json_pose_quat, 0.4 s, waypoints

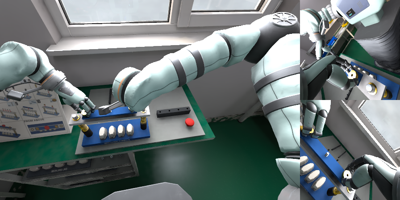R 422 4 204, 0 0 -100, 100 6 0, 19, tips 13 24 104, 20 55 105, 6 56 105. L 422 169 204, 0 0 -100, 36 93 0, 19, tips 14 -23 104, 20 -55 105, 4 -55 105. Base. Head -9 41. Camera 151 -12 549, 64 -12 -76, -16 -99 2
{"right": {"position": [0.422, 0.004, 0.204], "rotation": [0.001, -0.684, -0.729, 0.002], "gripper": 0.019, "thumb": [0.013, 0.024, 0.104], "index": [0.020, 0.055, 0.105], "middle": [0.006, 0.056, 0.105]}, "left": {"position": [0.422, 0.169, 0.204], "rotation": [0.000, 0.186, 0.983, 0.000], "gripper": 0.019, "thumb": [0.014, -0.023, 0.104], "index": [0.020, -0.055, 0.105], "middle": [0.004, -0.055, 0.105]}, "base": [0.000, 0.000, 0.000], "head": [-0.161, 0.715]}

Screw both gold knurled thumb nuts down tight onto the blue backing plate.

{"right": {"position": [0.422, 0.003, 0.205], "rotation": [-0.003, -0.771, -0.637, 0.000], "gripper": 0.004, "thumb": [0.014, 0.036, 0.101], "index": [0.019, 0.048, 0.103], "middle": [0.005, 0.048, 0.103]}, "left": {"position": [0.422, 0.168, 0.205], "rotation": [0.000, 0.313, 0.950, 0.001], "gripper": 0.005, "thumb": [0.013, -0.034, 0.101], "index": [0.019, -0.049, 0.104], "middle": [0.005, -0.049, 0.103]}}
